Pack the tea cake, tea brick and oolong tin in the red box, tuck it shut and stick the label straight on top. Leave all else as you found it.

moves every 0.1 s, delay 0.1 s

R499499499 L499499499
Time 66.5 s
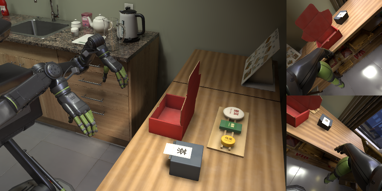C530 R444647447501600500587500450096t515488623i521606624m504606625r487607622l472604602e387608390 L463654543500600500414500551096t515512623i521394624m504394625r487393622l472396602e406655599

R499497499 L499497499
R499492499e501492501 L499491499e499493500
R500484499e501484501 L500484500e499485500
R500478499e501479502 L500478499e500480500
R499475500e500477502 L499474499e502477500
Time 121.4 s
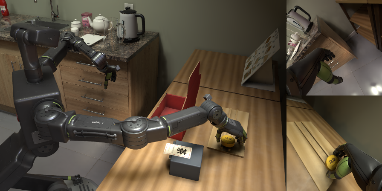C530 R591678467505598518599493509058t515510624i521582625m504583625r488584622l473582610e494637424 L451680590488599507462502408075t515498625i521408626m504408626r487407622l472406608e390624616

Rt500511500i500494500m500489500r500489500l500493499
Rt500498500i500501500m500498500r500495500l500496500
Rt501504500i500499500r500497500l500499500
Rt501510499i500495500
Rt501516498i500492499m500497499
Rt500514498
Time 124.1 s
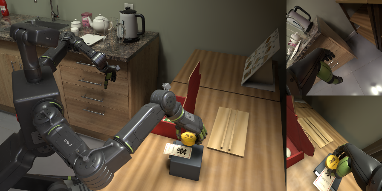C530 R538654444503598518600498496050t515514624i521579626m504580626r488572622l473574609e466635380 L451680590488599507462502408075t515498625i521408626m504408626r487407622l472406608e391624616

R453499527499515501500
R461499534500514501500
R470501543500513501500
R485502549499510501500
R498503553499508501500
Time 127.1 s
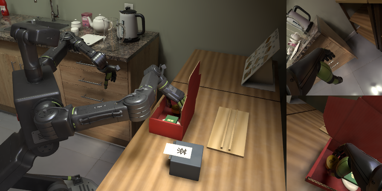C530 R542676523513598513593492463050t515514624i521579626m504579626r488572622l473574609e495629450 L451680591488599507462502408075t515498625i521408626m504408626r487407622l472406608e391623616

R500510499
R500505499
hold
hold
hold
hold
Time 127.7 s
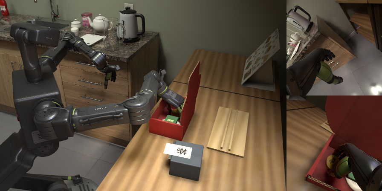C530 R543682523513598514593493463050t515514624i521579626m504580626r488572622l473574609e495632450 L451680591489599507462502408075t515498625i521408626m504408626r487407622l472406608e390623616

hold
R500499498
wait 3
Rt500507499i500495499m501497499
Rt499500500i500499500m500499500
Rt500498500i500502500m500502500r500502500l500502500
Rt500496500i500505500m500505500r500505500l500505500
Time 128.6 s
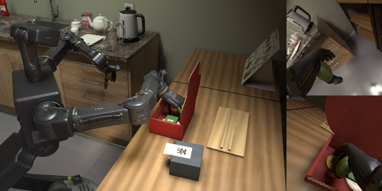C530 R543682523513598514593493463052t515512624i521579625m504580626r488572622l473574609e495632449 L451680591488599507462502408075t515498625i521408626m504408626r487407622l472406608e391623616

Rt500491500i500511500m500511500r500515500l500513500
Rt500490500i500511500r500515500l500514500
Rt500494500i500507500r500513500
hold
Rl500503499
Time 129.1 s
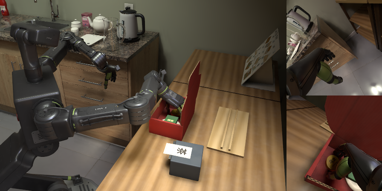C530 R543682523513598514593493463073t514503624i521591626m504591626r488590622l473590609e495632449 L451680591489599507462502408075t515498625i521408626m504408626r487407622l472406608e391623616

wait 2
Lt500501500i500499500
Lt500504500i500496500m500498500r500499500l500499500
Lt500508500i500491500m500493500r500495500l500498499
Lt500511499m500489500r500490500l500494497
Lt500510498i500491498m500488499r500489500l500492496
Lr500491500l500493497
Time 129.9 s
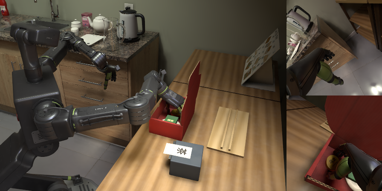C530 R543682523513598514593493463073t514503624i521591626m504591626r488591622l472593608e495632449 L451680591489599507462502408090t515506625i521399626m504402626r487403622l473406607e391623616

Lr500495500l499493497
Lm500499500l499495497
hold
hold
R499497499 L502493497501502499500t501499500i500501500m500501500r500501500e501494498
R499494499 L505487496502504498500t500497501i499503501m500503500r500503500l500499499e501489497
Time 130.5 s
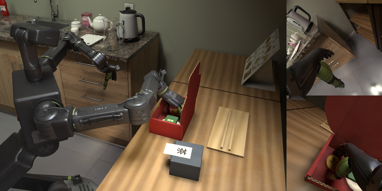C530 R543682523513598514593493463073t514503624i521591626m504591626r488591622l472593608e495632449 L451680591489599507462502408096t515512623i522394624m504394625r487393622l472399604e391623616

R499490499 L510478493503506496500r500503500e502487496
R499486499 L514471491503508494500t500495501i500505501m500505500r500504500l499500500e502486495
R499481500 L515467490504510494500t500496501r500504500l499499500
R499477500 L516465490504510494500t500495500i500505500m500506500r500504500l499501501
R499474499 L516465490504510493500t500494501i500503500m500501500r500504500
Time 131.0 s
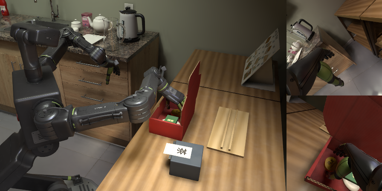C530 R542675523513598514593493463073t514503624i521591626m504591626r488591622l472593608e495628450 L458666587499599514449512415092t515507624i521400625m504399625r487399622l472401605e392615613

R499471499 L516465490504510493500t500486502i500507502m500503501r500506500l500503502
R497470498 L516465490504510493500t500494501i500504501m500502500
R495471496 L516465490504510493500t501485501i500509501m500506500r500506500l500504502e499487495
R490475492503500501500 L516465491504510493500t500502499i500500499l500502501e499487494
R484479488506499501500 L516466491504511494500t500502499i500500499m500505500r500504500e499490495
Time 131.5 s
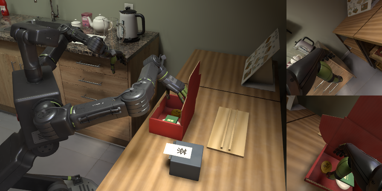C530 R541660522513598514593493463073t514503624i521591626m504591626r488591622l472593608e493621448 L468647582515597520436525427070t515493626i521409626m504405625r488407622l472405607e392608610

R480483485508499501500 L516465490504511493500t500503499i500500499m500505500r500503500l500503501e500491495
R478485483508499502500 L516465490505510493500i500503499m500505500r500505500l500504502
R478486483507500502500 L516466490505510493500t500497500i500504500m500505500
R478486484507500502500 L516466491504510493500t500497500i500505500m500505500r500505500l501506501
R480487486507499502500 L516466492504510493500t500497500i500506500m500505500r500504500l500504500
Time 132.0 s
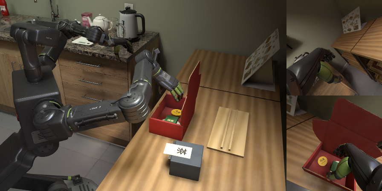C530 R531652515511596527593500463073t514503624i521591626m504591626r488591622l472593608e493619435 L477630578529593524428538442068t515495625i521411625m504411625r488412622l472410609e392604608

R483489487506499502500 L516466492504510493500t500497500i500505500m500505500r500505500l500502500
R486491489504499501500 L515466491504510493500t500497500i500505500m500505500r500504500l499498499e500492495
R488492492503500501500 L514469492503509494500t500497500i500505500m500505500r500504500l499497498
R491494494502500501500 L510476494503507495500t500497500l499497498
R495497497m500499500 L506485496502505497500t500496500i500502500l499497498
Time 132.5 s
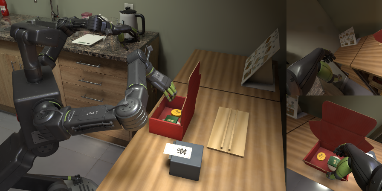C530 R522646509508593537593506465073t514503624i521591626m504591626r488591622l472593608e491619425 L487612574544587523424550459056t515490625i521419625m504419625r488418622l473418611e393601605

R498498499501500500500 L503492498t500499500l499492498
Lt500493499i500504500m500502500
L499500500500500499500t499500500i500501500m499500500l499496498
Lt500493499i500503500m500501500l500506499
Lt500501500i500498500m500499500l500505500
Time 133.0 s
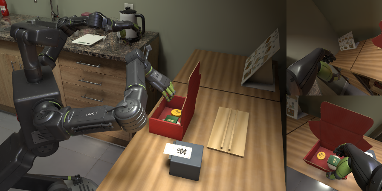C530 R521645508508592538593507465073t514503624i521591626m504590626r488591622l472593608e491619424 L489608573548585523423553464047t515485624i521423625m504422625r488420622l472411609e393601605

Ll500503500
Ll500501500 B500503494
B501509485
B502516474
R498499502 B503522464
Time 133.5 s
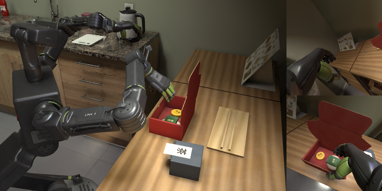C530 R521645506508592538593507463073t514503624i521591626m504590626r488591622l472593608e489619423 L491608571549585522423553466049t515485624i521421625m504421625r488420622l473418609e395601606

B503527455
B504532446
B505536438
B506539432
B507542427
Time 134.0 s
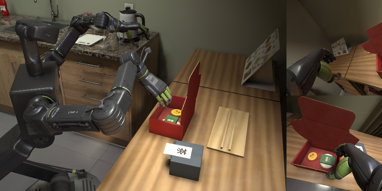C530 R518645496515592536584507447073t514503624i521591626m504590626r488591622l472593608e471619420 L500608566552585513418553480049t515485624i521421625m504421625r488420622l473418609e413601618

L499499501 B507544425
B507545423
B508546422
B508545424
B507543427
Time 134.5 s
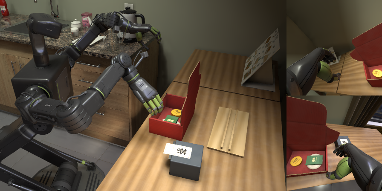C530 R510645482525592530565507425073t514503624i521591626m504590626r488591622l472593608e443619422 L513608554553585497416553505049t515485624i521421625m504421625r488420622l473418609e444601628

B506540430
B505537436
B505533444
B504528452
B503523460
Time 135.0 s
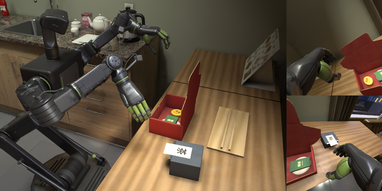C530 R500645471531592522544507410073t514503624i521591626m504590626r488591622l472593608e420619431 L521608541551585484419553526049t515485624i521421625m504421625r488420622l473418609e473601629

B502517470
B501511481
B500505491
hold
hold
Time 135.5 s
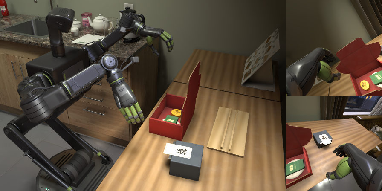C530 R495645468534592519535507406073t514503624i521591626m504590626r488591622l472593608e411619435 L523608534549585478422553534049t515485624i521421625m504421625r488420622l473418609e485601628

hold
hold
hold
hold
Rt501498500i500503500m500502499r500496499l500499500
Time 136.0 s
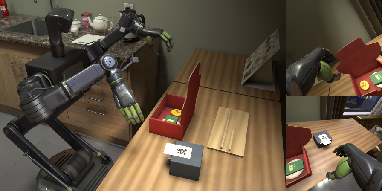C530 R495645468534592519535507406073t514503624i521591626m504590626r488591622l472593608e412619435 L523608534549585479423553534049t515485624i521421625m504421625r488420622l473418609e484601628

Rt501493500i501509500m501507500r500479493l502486503
Rt500488499i502513499m502512500r501456475l505459494
Rt500487499i502509500m502514500r502455452l507447471
Ri502507499r502473455l505462452
Rr502491473l501487460
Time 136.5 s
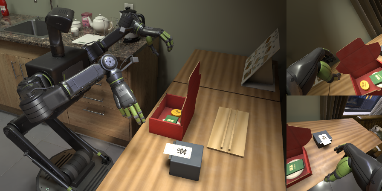C530 R495645468534592519535507406096t515490623i523604625m506603626r489543586l478543593e412619435 L523608534549585479423553534049t515485624i521421625m504421625r488420622l473418609e484601628

Rl499501478
Rr500500498l500501495
Rr500500495l501500497
Rl501500498
Rr500500498
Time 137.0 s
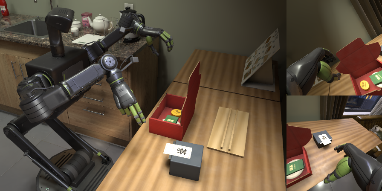C530 R495645468534592519535507406096t515488623i524606624m506606625r490540568l479539561e412619435 L523608534549585479423553534049t515485624i521421625m504421625r488420622l473418609e484601628

Rr500500499
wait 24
R502498499500499498500t500501501i500498501m500499500 L499499500
R506496497500497497500t500504501i500496501m500496500 L499498499
R509495496500496496500 L500498498
R511495496500495495500t500506501i500496500m500495500 L500498498
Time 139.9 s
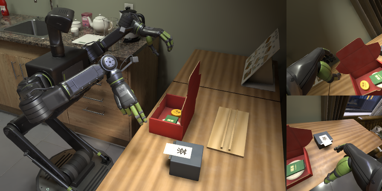C530 R497645467535591520537506407096t515488623i524604625m506605625r490540566l479539560e411620435 L523608534549585479423553534049t515485624i521421625m504421625r488420622l473418609e484601627

R511495495501494494500t500504501i500499499m500496500 L501499497
R511495494501494494500t500505501i500501499m500495500 L501498496
R511495494500494494500i500503498 L502497495
R512495495500494494500t500502500i500498498m500495500 L502497494t500499500i500501500r500501500l500501500
R512494495501495494500 L502498494
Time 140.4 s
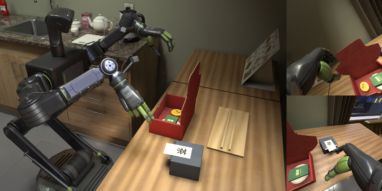C530 R504642464542587525548502412085t515496625i523595627m506597625r490540566l479539560e409623433 L524607531549585479422553534049t515485624i521421625m504421625r488420622l473418609e485600625

R512494495501495494500t500497499i500507498m501495500 L503497493
R512494495500494494500t500499500i500505499 L504496492m500501500r500501500
R512495495500494494500t500513502i500495501m500491500r500501498l500501498 L504496491t500499500l500501500
R511495495500495494500t500511500i500489500m500495500r500501500l500501500 L505496490500499500500
R511495495500495494500t500507499i500490499m500495500r500500501l500500501 L505496489t500499500r500501500
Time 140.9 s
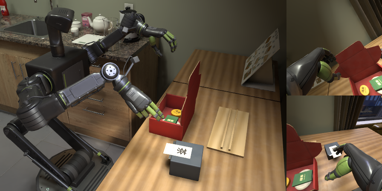C530 R512640461548582531557497418075t515501626i523594626m506589625r490540565l479539559e409626432 L527606527549585479422553534048t515485624i521422625m504422625r488421622l472419609e486599619

R512495495501494494500t500502498i500493499m500498500r500500501l500499501 L505496489i500501500m500501500
R512494495501494494500t500498500i500501500m500495500 L505496489l500501500
R512494495500495494500t501515499i500493500m500487498r500500497l500500498 L505496490t500495500i500503500m500501500
R512495495500495494500t500505500i500495500m500495500r500499500l501500500 L504496491t500499500i500501500r500501500
R512494496501494494500t500507499i500497499m500498500 L503497492
